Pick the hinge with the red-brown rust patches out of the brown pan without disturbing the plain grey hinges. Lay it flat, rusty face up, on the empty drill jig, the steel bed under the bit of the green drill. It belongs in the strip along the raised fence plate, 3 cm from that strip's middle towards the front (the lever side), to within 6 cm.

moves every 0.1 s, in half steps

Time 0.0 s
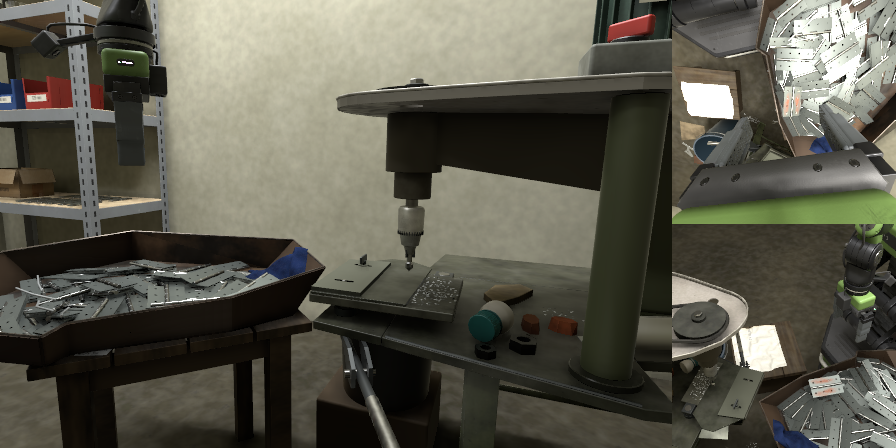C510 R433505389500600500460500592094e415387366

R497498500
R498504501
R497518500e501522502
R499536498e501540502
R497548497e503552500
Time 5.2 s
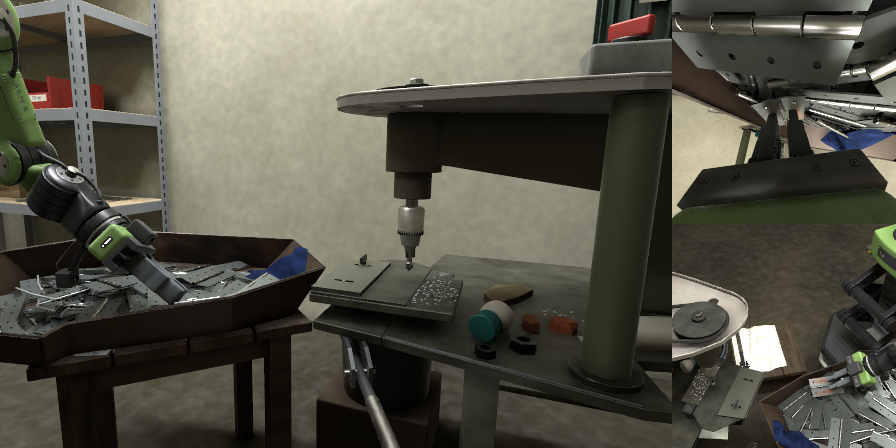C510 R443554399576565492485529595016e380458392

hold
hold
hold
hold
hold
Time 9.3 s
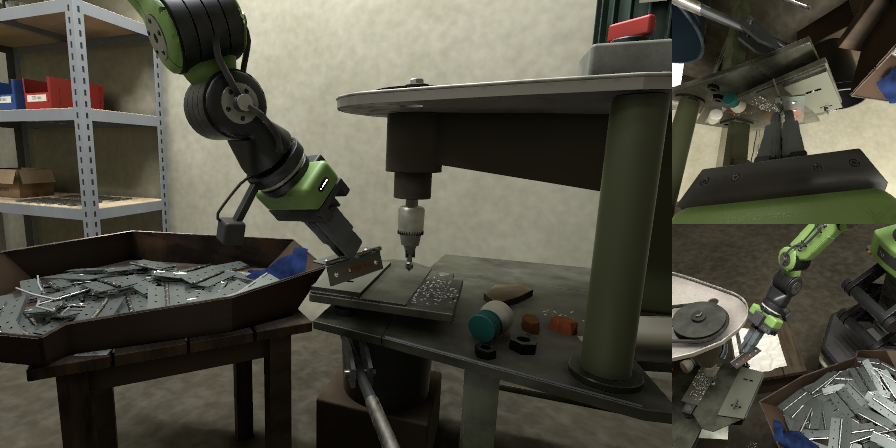C510 R507531380556571543431511571006e437437352

R551504488499486498500
R545504491500488500500
R538500492500490500500
R533500493499492498500
R526500494
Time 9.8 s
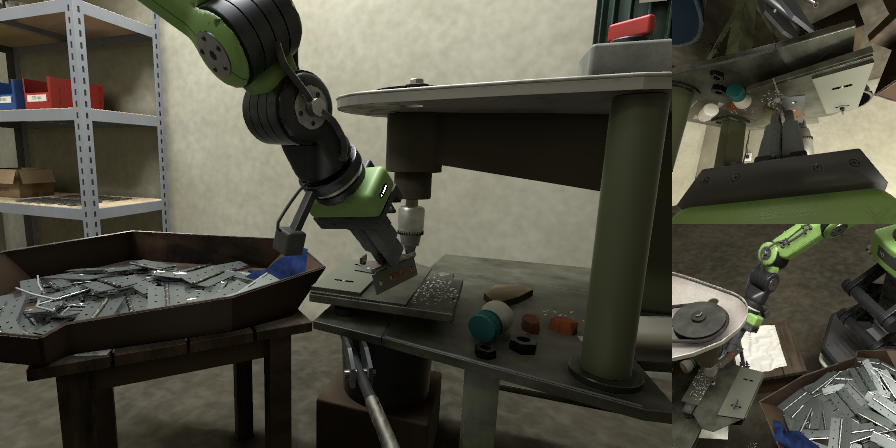C510 R519532378551572548423512563006e442449340

R519500494
hold
R502496499
hold
hold
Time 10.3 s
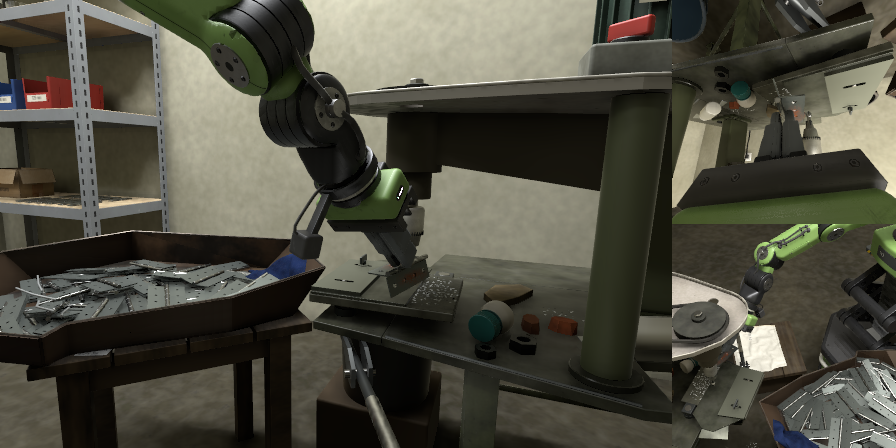C510 R522533377551571548423512563006e442453337

hold
hold
R494496502
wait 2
R496494498
hold
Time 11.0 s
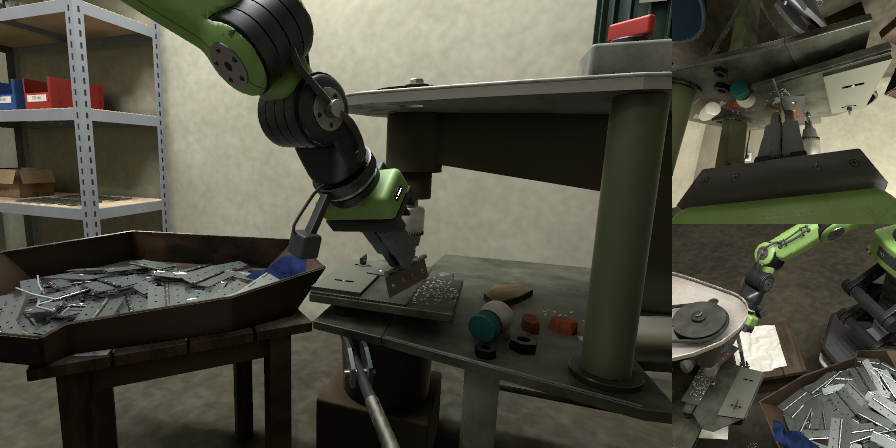C510 R522532377551571548423512563006e442452337

R496496501
R498506507
R502522514
R501526520
R494520521
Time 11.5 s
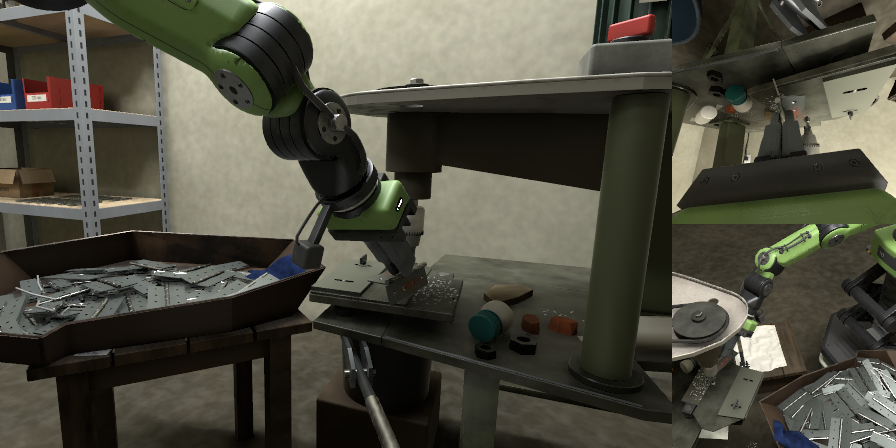C510 R522536380551572548423512563006e441460335

R488514520
R486516517
R485520513
R488524508
R493514504
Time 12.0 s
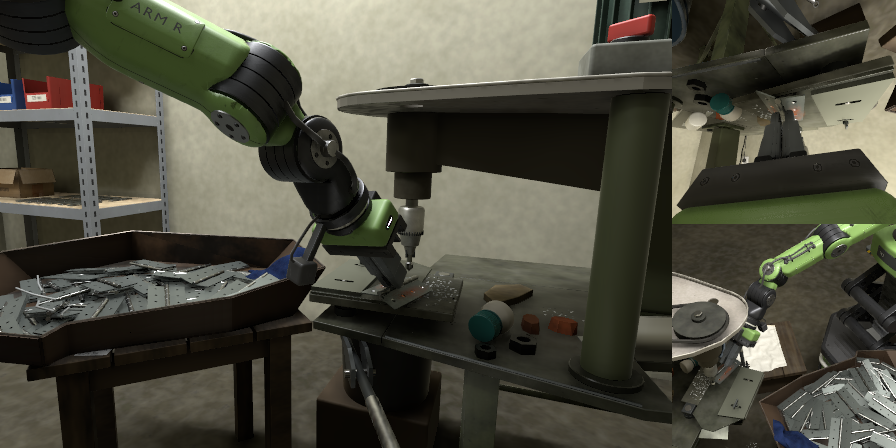C510 R521542384551572548423512563006e438469335

R493508498
R496504498
R494500500
hold
hold
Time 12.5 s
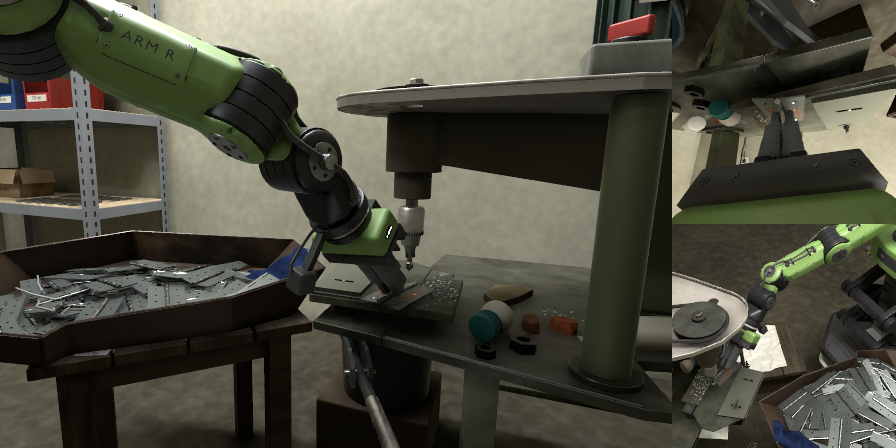C510 R521544384551571548423512563006e437473334

hold
hold
hold
hold
hold
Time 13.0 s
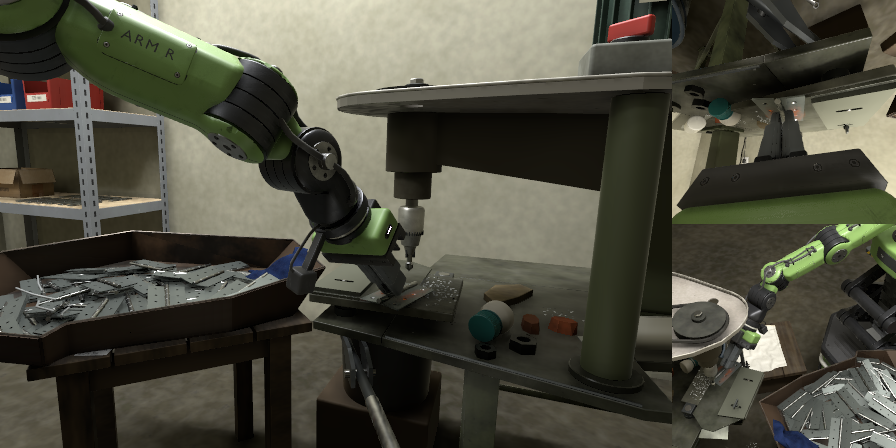C510 R520544384551571548423512563006e437473334

hold
hold
hold
hold
R494496500500500500512
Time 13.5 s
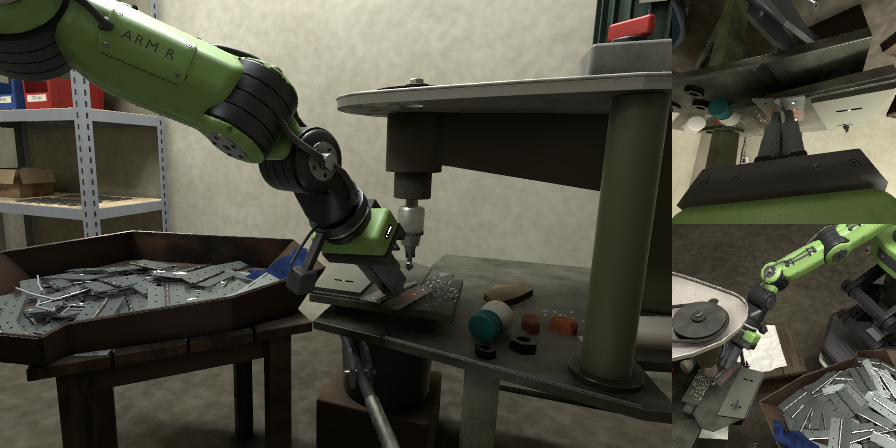C510 R520544384551571548423512563006e437473334

hold
hold
hold
hold
hold
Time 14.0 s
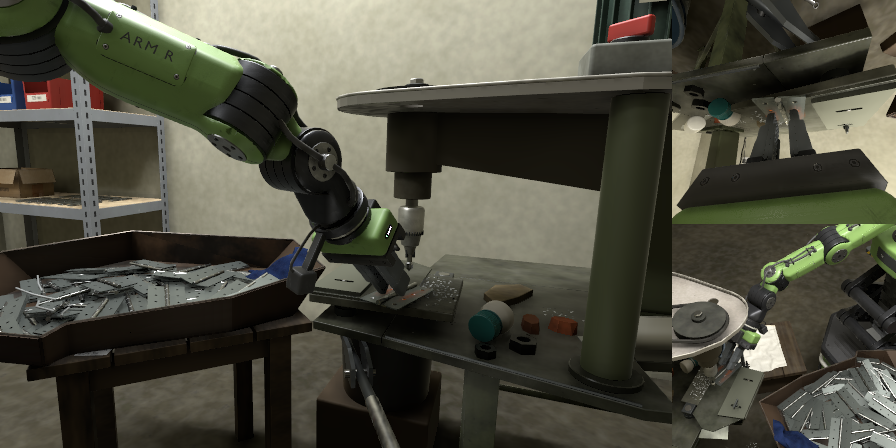C510 R520544384551571548423512563018e437473334

R490492503e509470516
R487478498
R481462490500500500540
R471450485500500500540
R456448482500500500540
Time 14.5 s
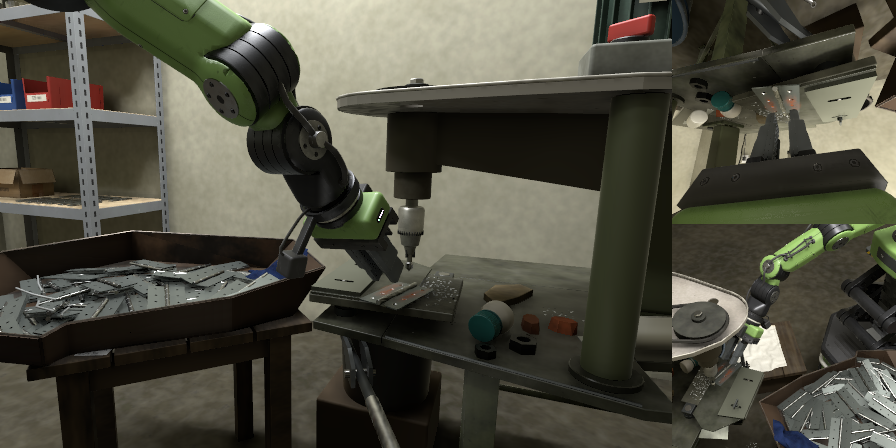C510 R518539383551571549423512563018e440454343

R444448477498500501540
R437452475498500501540
R440458475498500501540
R446468480498500501536
R456474485
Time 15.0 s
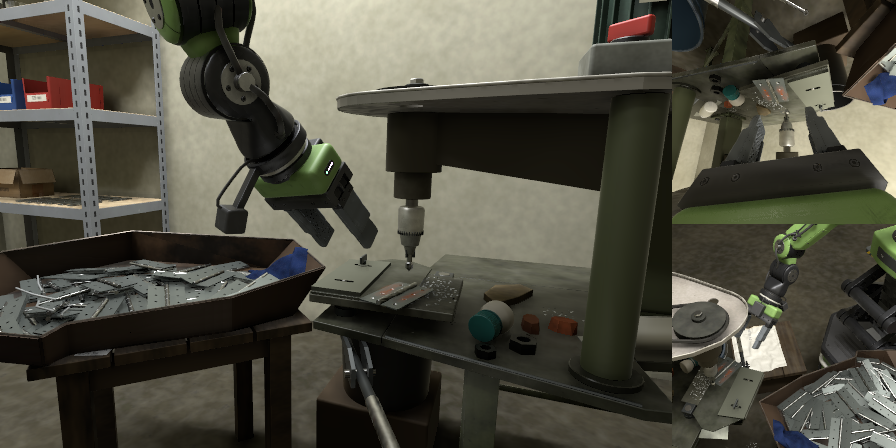C510 R504526377551571548424512563058e437432351

R470482489
R485492495
hold
hold
hold
hold
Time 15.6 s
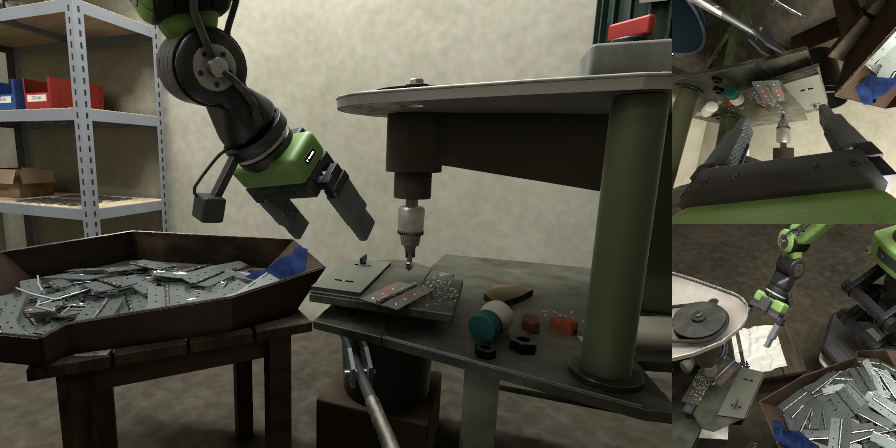C510 R499524375551571548423512563094e436429352

hold
hold
hold
hold
R500500500
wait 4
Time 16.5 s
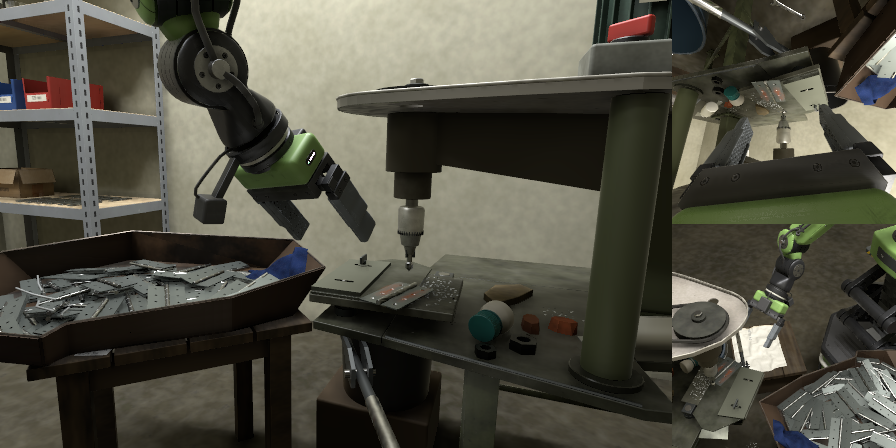C510 R500524375551572548423512563094e437429351

hold
hold
hold
hold
hold
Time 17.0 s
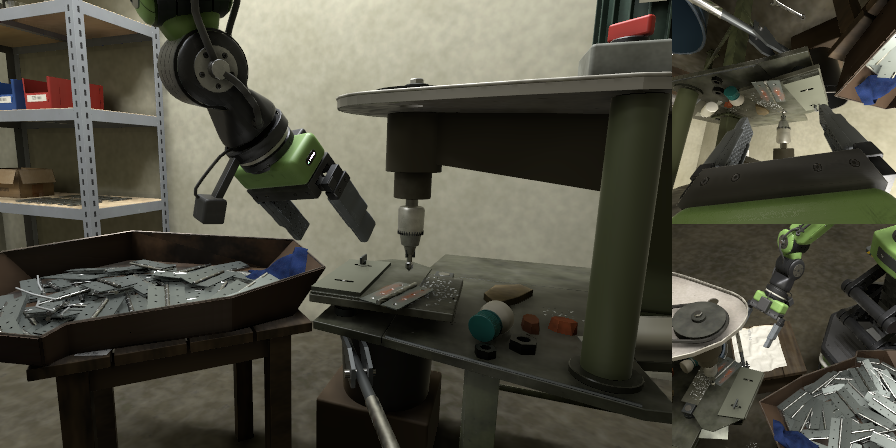C510 R500524375551571548423512563094e437429351

done
